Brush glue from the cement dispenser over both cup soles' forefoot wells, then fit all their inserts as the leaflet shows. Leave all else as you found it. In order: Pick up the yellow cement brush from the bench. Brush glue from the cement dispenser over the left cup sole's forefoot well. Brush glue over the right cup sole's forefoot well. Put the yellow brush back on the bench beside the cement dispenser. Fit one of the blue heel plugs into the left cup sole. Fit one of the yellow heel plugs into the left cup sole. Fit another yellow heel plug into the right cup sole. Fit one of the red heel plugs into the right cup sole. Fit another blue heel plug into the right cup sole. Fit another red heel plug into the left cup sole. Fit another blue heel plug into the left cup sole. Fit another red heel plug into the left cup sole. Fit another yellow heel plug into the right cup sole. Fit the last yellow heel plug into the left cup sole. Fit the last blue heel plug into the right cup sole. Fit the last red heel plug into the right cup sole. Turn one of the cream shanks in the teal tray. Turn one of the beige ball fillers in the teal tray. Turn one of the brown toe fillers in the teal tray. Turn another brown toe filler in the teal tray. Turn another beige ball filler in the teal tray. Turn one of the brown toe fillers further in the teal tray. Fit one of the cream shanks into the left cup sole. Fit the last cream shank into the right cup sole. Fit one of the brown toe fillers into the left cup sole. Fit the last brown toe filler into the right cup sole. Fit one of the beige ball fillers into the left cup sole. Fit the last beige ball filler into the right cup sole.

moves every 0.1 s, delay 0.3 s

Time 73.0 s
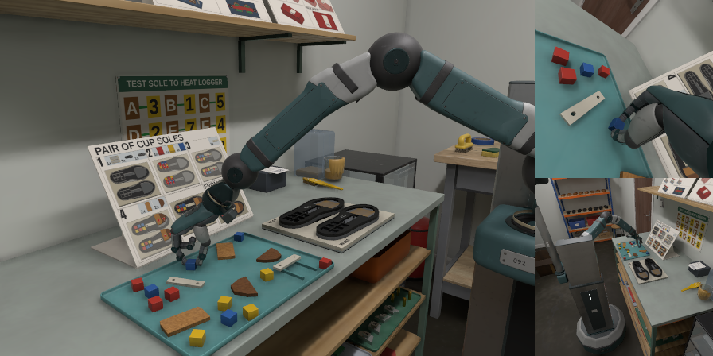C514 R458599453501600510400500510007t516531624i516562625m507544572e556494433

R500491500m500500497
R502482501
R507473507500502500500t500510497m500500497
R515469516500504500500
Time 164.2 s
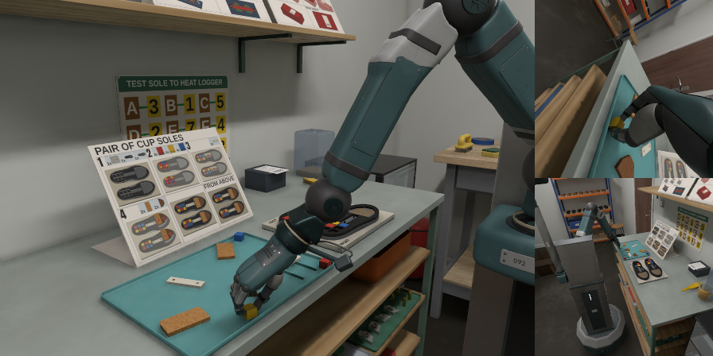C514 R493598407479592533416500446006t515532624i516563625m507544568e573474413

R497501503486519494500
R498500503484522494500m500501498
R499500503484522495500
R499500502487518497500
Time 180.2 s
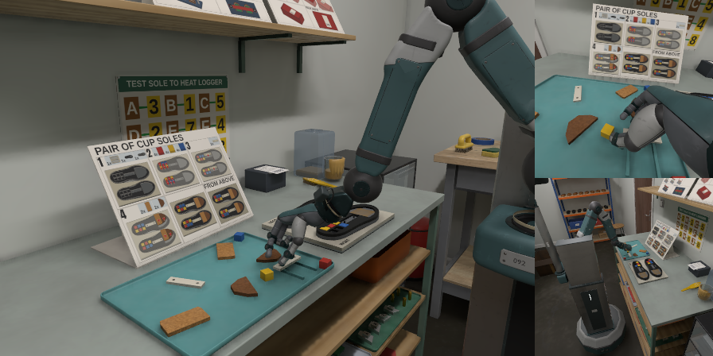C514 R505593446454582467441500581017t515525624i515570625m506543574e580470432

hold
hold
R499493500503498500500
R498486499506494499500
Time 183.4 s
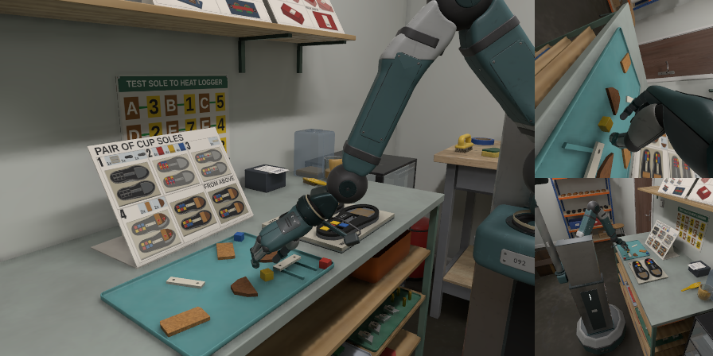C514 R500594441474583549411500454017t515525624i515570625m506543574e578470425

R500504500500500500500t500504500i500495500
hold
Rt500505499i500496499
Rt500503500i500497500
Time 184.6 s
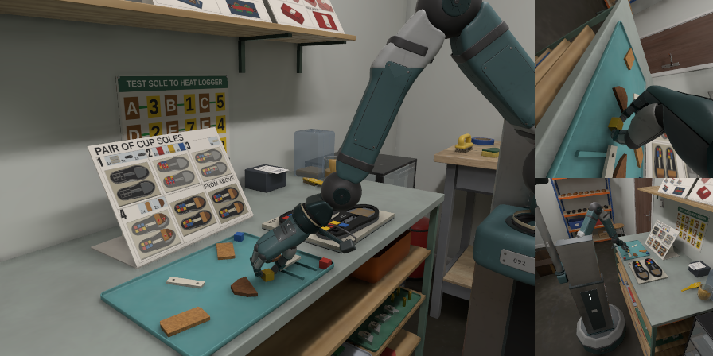C514 R500599441480587545409500460007t515530624i516562625m506544571e575473426

R498500503482521496500
R499500503483522498500m500500497
R499500503484522500500
R500500502487518501500m500500497
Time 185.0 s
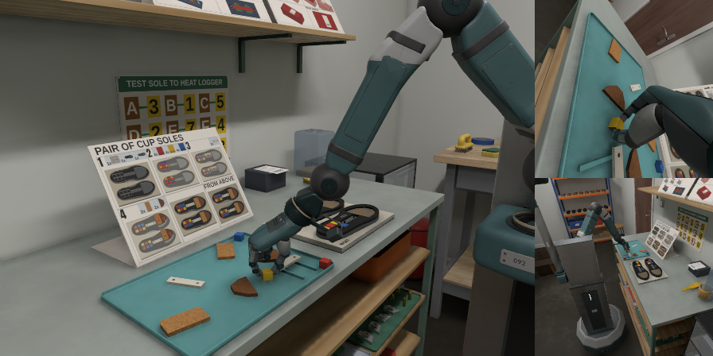C514 R500599441495596527401500484007t515531624i515562625m507544567e575472427

R500501502491513500500t501507498i501493498
R500501501495507500500t500502499i500498499m500500501
Rt500499500i500501500
Rt500497500i500503500
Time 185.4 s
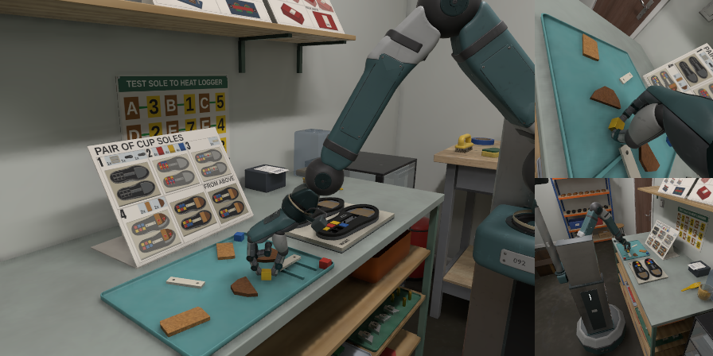C514 R500599442500600506401500513007t515531624i515562625m507544564e575472428

Rt500496500i500504500
hold
Rm500500502
Rt501498500i500502500m500500505
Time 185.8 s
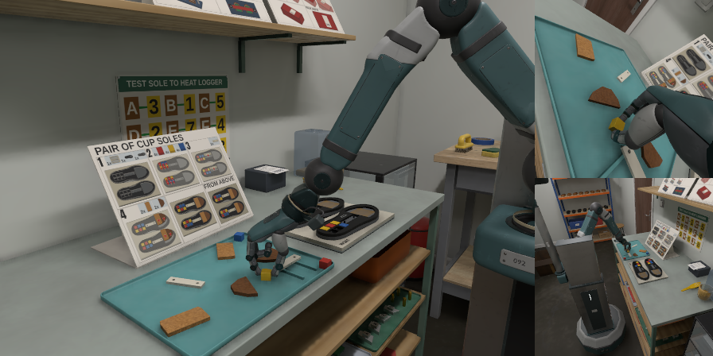C514 R500599442501600503401500517010t514529624i515564625m507544565e575473429

Rm500500503
R500499499m500500502
R500499497500499500500t500504501i500497501m499500505
Rt500504501
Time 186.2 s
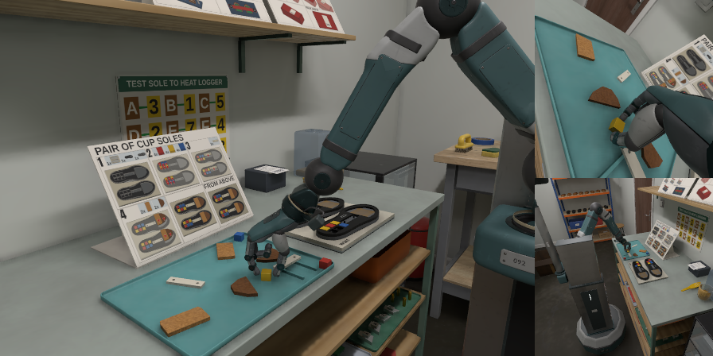C514 R500599442501600503401500517015t515526624i515568625m507544569e575473429

Ri500496500
Rt500502500
Rt500506498i500494498m500500499
Rt500503500i500497500m500500501
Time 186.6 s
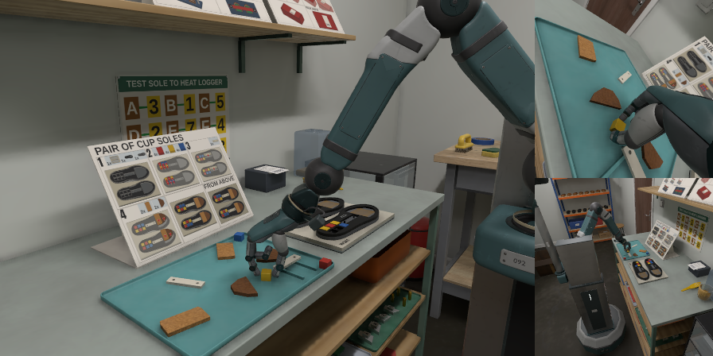C514 R500599441501600503401500516011t515528625i515566626m506543573e576472428

Rt500504499i500497499m501500500
Rt501508498i501493498m500500498
Rt501511497i502489497m500500497
Rm500500497
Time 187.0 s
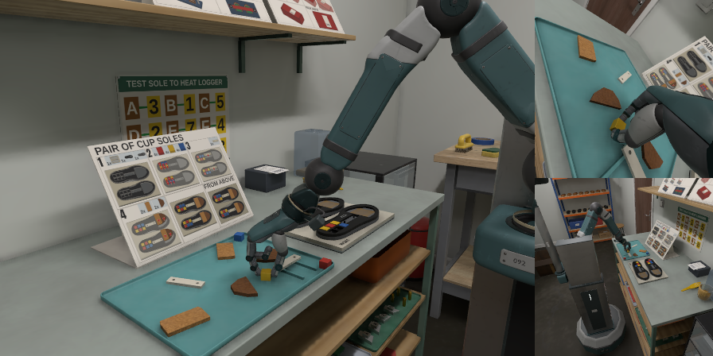C514 R500599441501600503401500516008t515530624i515564625m506543574e575472428

R500498500t501510497m500500497
R500490500t501511497m500500497
R501481502m500500497
R503472511500502500500m500500497
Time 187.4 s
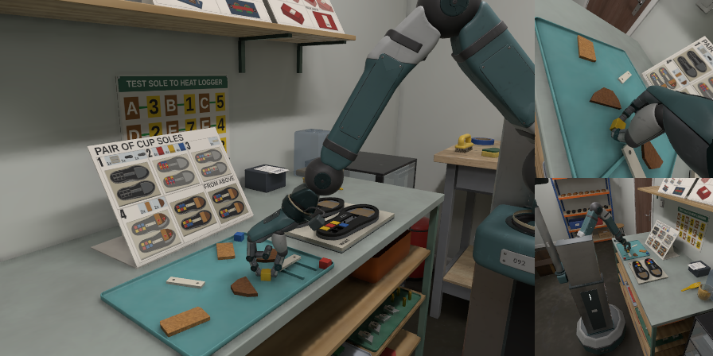C514 R500599441501600503401500516006t515532624i516563625m506543571e575472428

R506470523500505500500
R511479541500510500500m500500497
R515492556500513500500
R517499564500514500500
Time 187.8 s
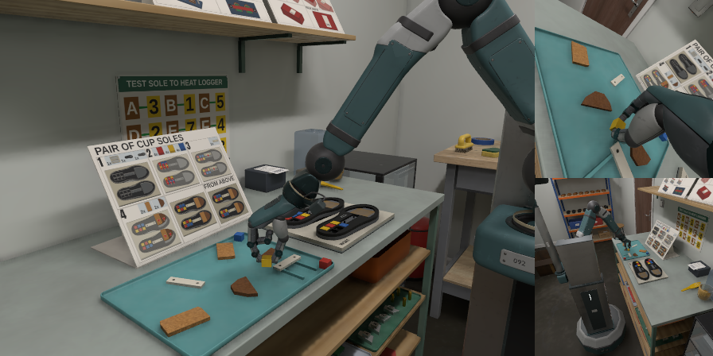C514 R501590444501600504402500518006t515532624i516563625m506544567e581469428

R518501566500514500500m500501498
R519501567500514500500
R519501568501514500500
R519501568501514500500
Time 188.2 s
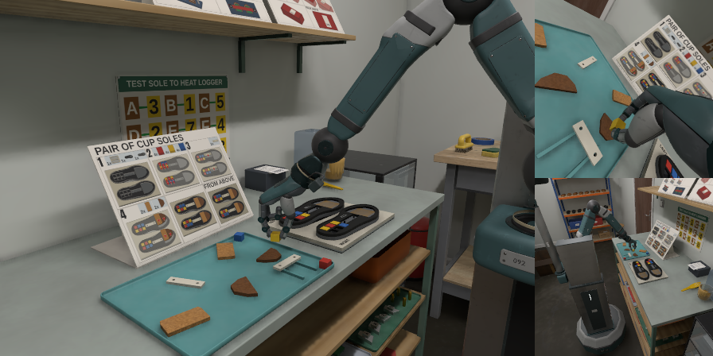C514 R506587466501600503407500536006t515532624i516563625m506544565e586466434

R519502566500513500500
R518502561500511499500
R516503552501509500500
R511506535501506500500
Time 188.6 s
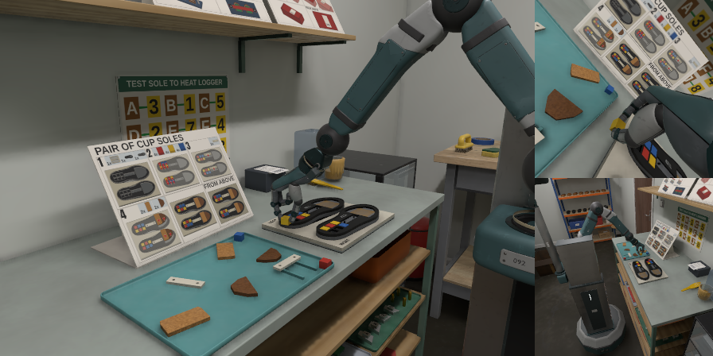C514 R513587493502600503416500554007t515532624i516563625m506545563e587469444

R506510518
R503508507500501500500
hold
hold
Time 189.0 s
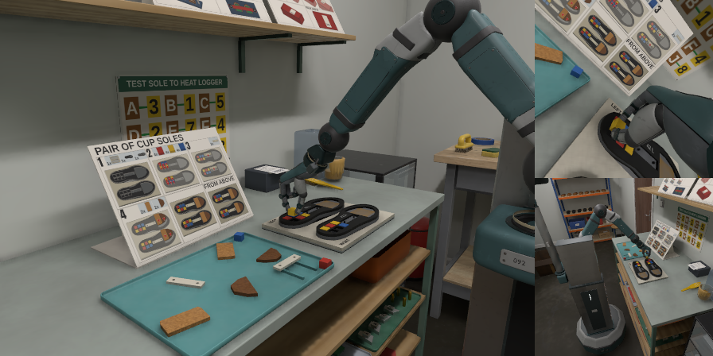C514 R518589511503600502422500563007t515532624i516563625m506545563e587473453

hold
hold
hold
hold
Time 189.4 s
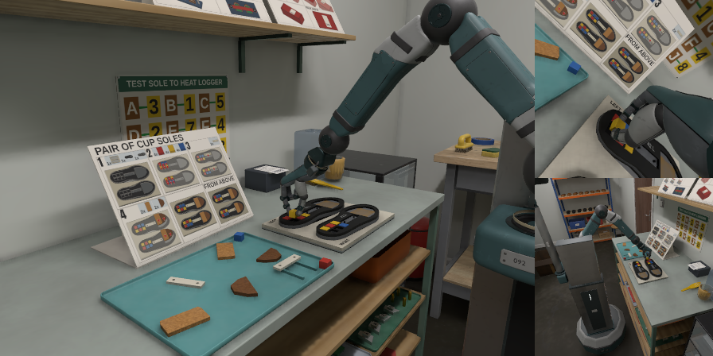C514 R519590511502600503423500564007t515532624i516563625m506545563e587474454

R501501499500502501500
R502502499499503502500
R502502499499504502500
R502502499499504503500
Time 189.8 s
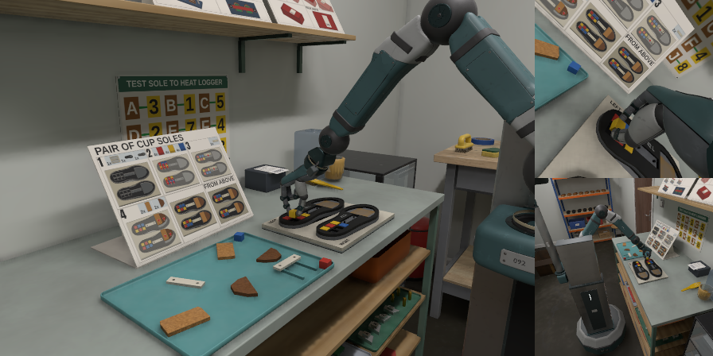C514 R519590511502600503423500564007t515532624i516563625m506545563e587473454

R501503500
R501504500
R500506500
R500507500
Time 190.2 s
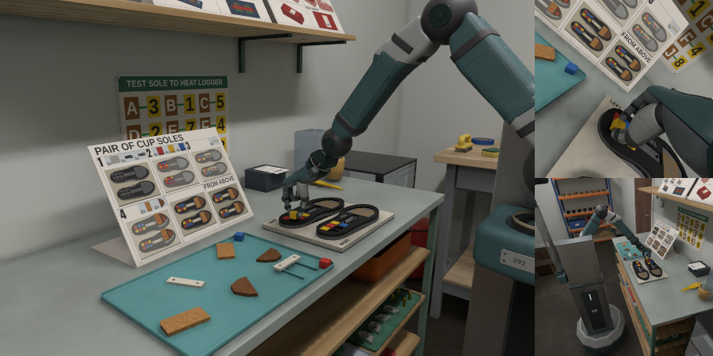C514 R519591511498600501427498568007t515532624i516563625m506545563e587473454

hold
R500501500
hold
hold
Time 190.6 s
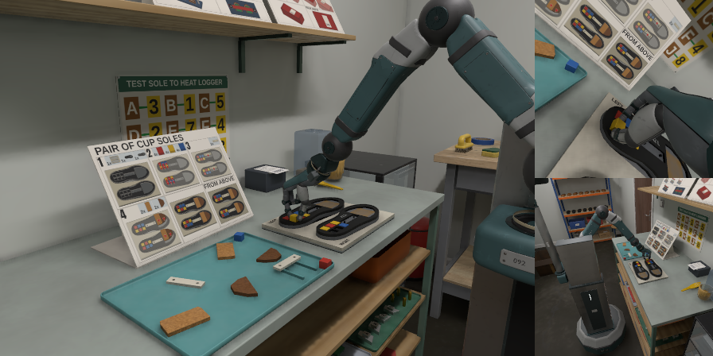C514 R519594511498600501427498568007t515532624i516563625m506545563e586475455

hold
R500501500499500499500t501505499i500495499
Rt500499500i500499500
R500501500499501500500t500498500i500502500
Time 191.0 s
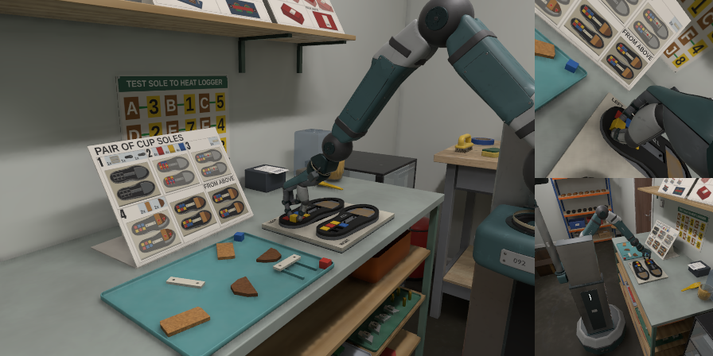C514 R519594511498600501427498568007t515532624i516563625m506545563e586475455

R500499500t500496500i500504500
R500490500500500500500t500496500i500505500
R495482498500498500500t500497500
R476484488501493499500t500497500m500499504
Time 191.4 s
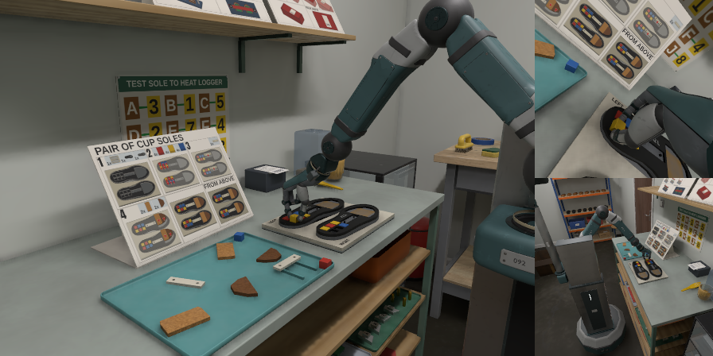C514 R519594511499600500427499568009t515530624i516564625m506545563e586475455

R455492478502487498500m500499507
R442500471503483497500m500498507
R438503469503482497500m500500506
R442503469503484498500i499500500m500500504
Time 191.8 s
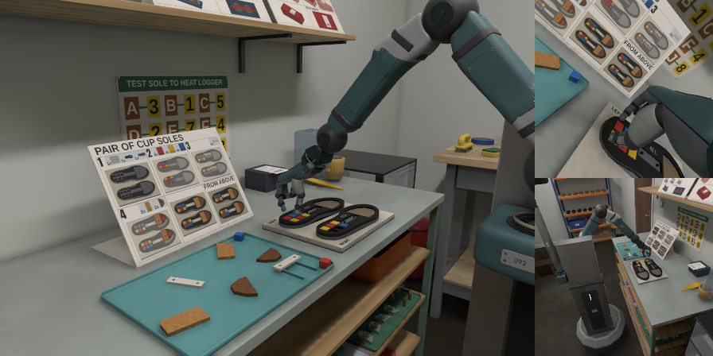C514 R513588508500600501423499563015t515526624i516568625m506544565e587473453

R449503472503486499500
R465507481502491499500m500500502
R482511490501496500500
R494508495m500501501
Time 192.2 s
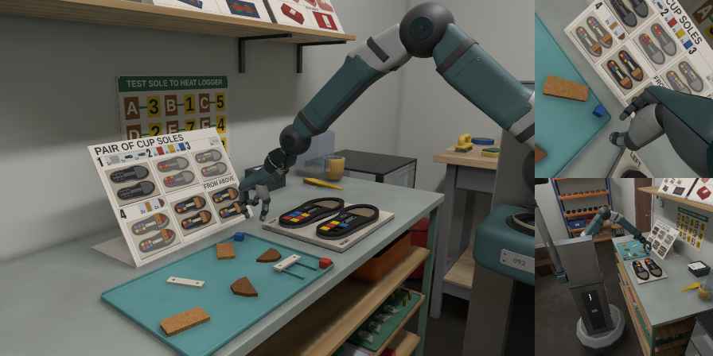C514 R489589496503600506410501543016t515525624i515569625m507543573e575480450

R498503497
R499500499500500500500
hold
R500500500
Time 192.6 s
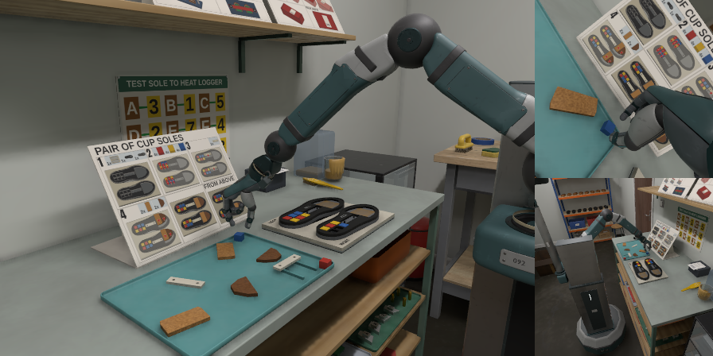C514 R482592493504600507407501537016t515525624i515569625m507543574e570484449

hold
hold
hold
R499506499501499500500
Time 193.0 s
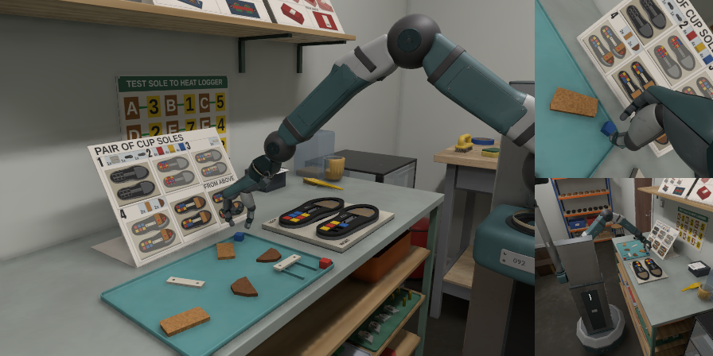C514 R482592492504600507407501537016t515525624i515569625m507544574e569485449

R499512498502498500500
R499516499
R500514500t500505500i500495500
R500508500
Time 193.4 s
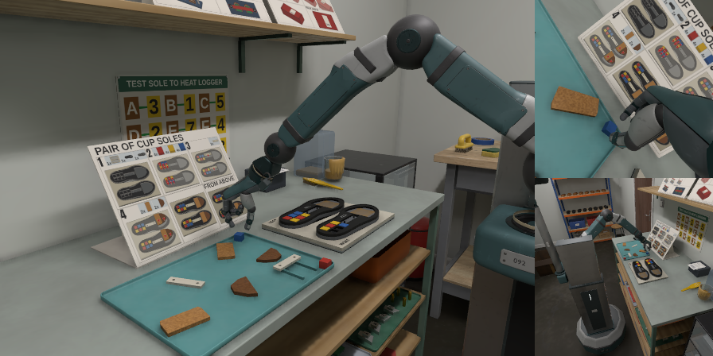C514 R482594492504600508407500536016t515525624i515569625m507544574e569485449

Rt500505500i500495500
R500501500500500500500t500501500i500498500
Rt500505499i501494499m500500499
R500500500t501509497i502490497m500500497
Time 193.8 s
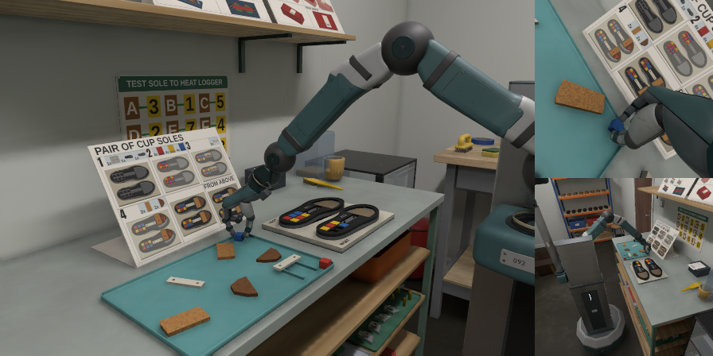C514 R482598492503600509407500536010t515529624i515565625m507544574e567488449

Rt501512497i502489497
Rm500500497
R500498500i501489497m500500497
R500489500m500500497
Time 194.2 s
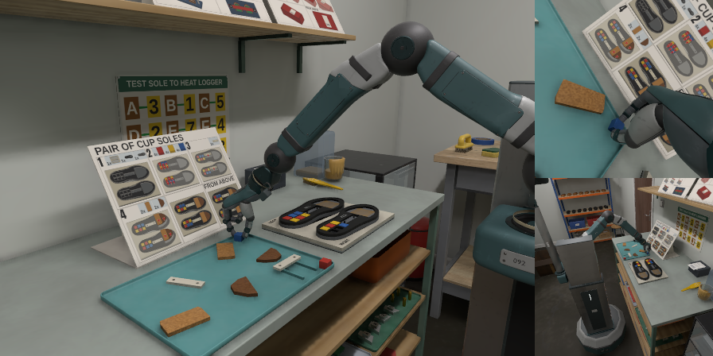C514 R482599492503600509407500536007t515531624i516562625m507544572e567488449

R503479500m500500497
R515471501500502500500
R531470502500503500500m500500497
R549481503500505500500
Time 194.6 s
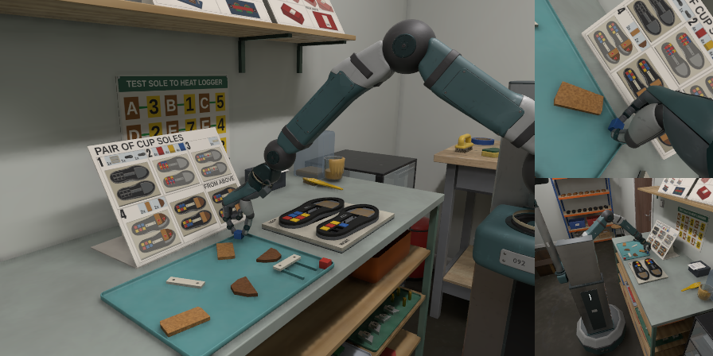C514 R482596492503600509407500536007t515531624i515562625m507544569e568487449

R563494505499507500500m500500497
R569500506499509500500
R571501506499510499500m500501498
R572501506499510499500
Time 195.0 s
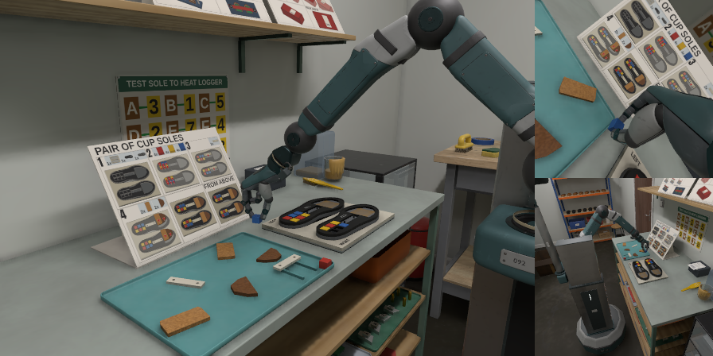C514 R497586493503600509409499541007t515531624i515562625m507544566e578476446

R571502506500511499500
R566502507500511500500
R558503506500510499500
R540507505500507499500
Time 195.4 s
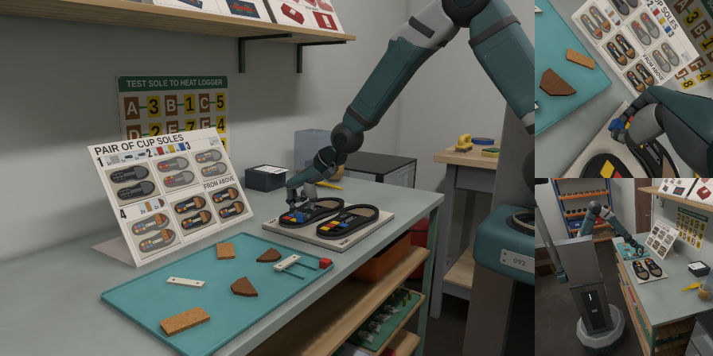C514 R526586495504600507415499553007t515531624i515562625m507545563e592466444

R521511504500504499500
R509509503
hold
hold
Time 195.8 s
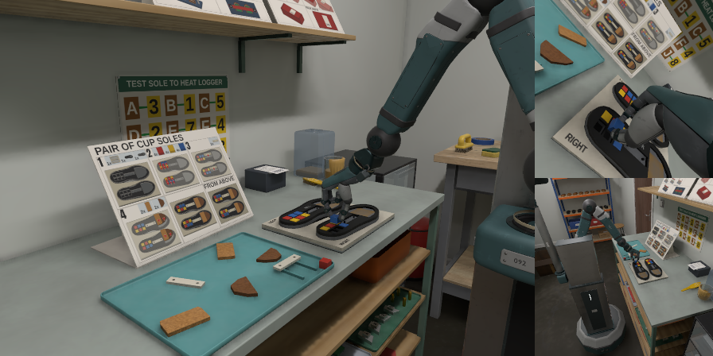C514 R546588496504600507422499563007t515531624i515562625m507545563e602462443

hold
hold
hold
hold
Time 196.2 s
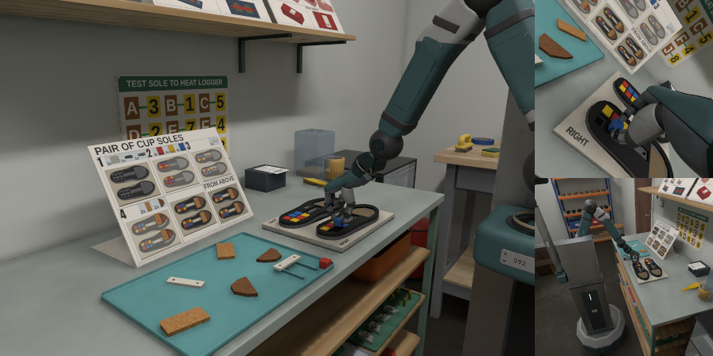C514 R547590497505600507423500564007t515531624i515562625m507545563e601463444

R500502499499501501500
R501505499499503502500
R501507500
R501507500
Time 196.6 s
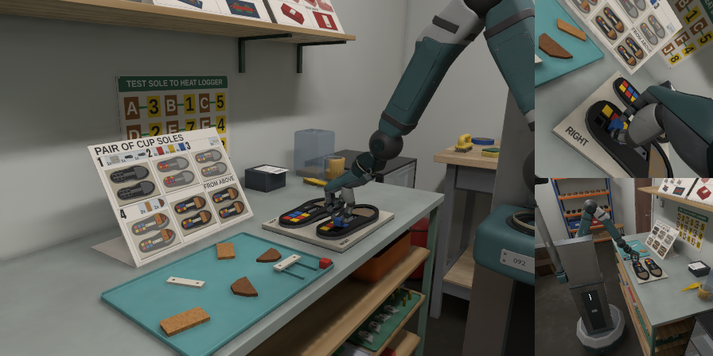C514 R547590497505600507423500564007t515531624i515562625m507545563e601463444

R500505500
hold
hold
hold
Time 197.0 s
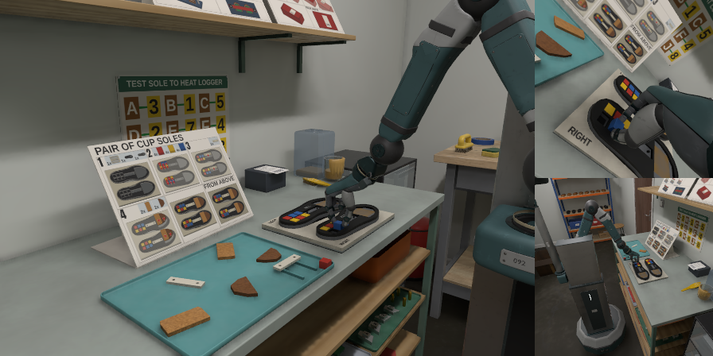C514 R548593497504600506425499566007t515531624i515562625m507545563e600464446

hold
Rt501506499i501495499
Rt500499500i500499500
Rt500498500i500502500
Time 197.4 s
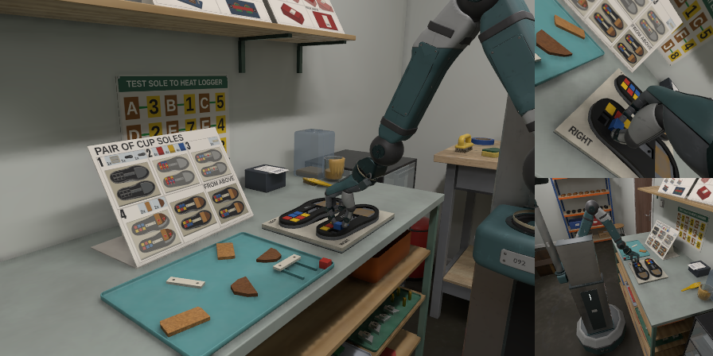C514 R548593497504600506425499566007t515531624i515562625m507545563e600464446

R500498500t500496500i500504500
R500489499t500495500i500506500m500500502
R498481494500499500500t500499500i500502500m500501503
R492485473498498502500t500497500i500503500m500498507
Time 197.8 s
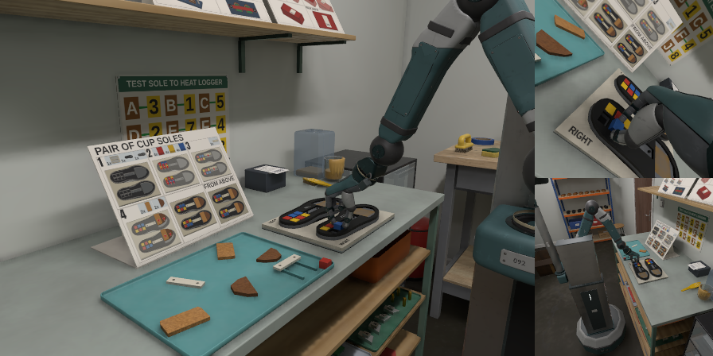C514 R548593497504600506425499566010t515529624i515564626m507545563e600464446

R485494451495497505500m499498508
R480501438493496506500
R478504434492496506500
R479504436492495505500m500501502
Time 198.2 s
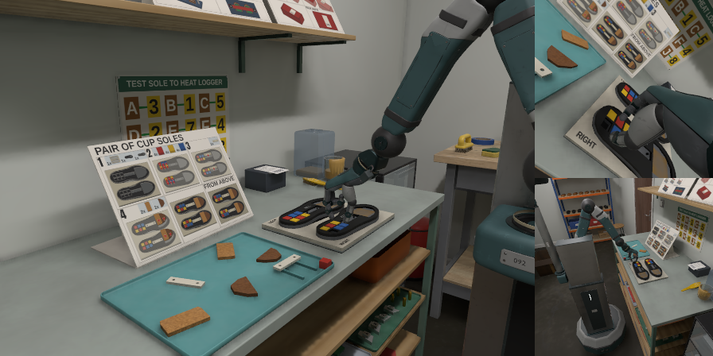C514 R545587489501600504423499564015t515526624i515568626m507544568e603461441

R481505442492495504500
R486509459494496502500
R492512477m500500501
R496509490
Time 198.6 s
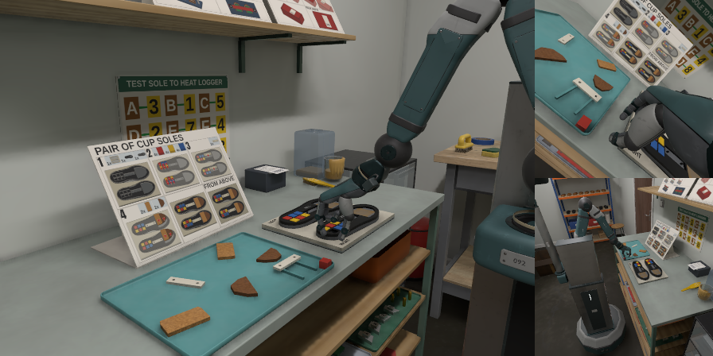C514 R537589464494600494419499559017t515524624i515570626m506543573e602459433

R498503495499500501500
hold
hold
hold
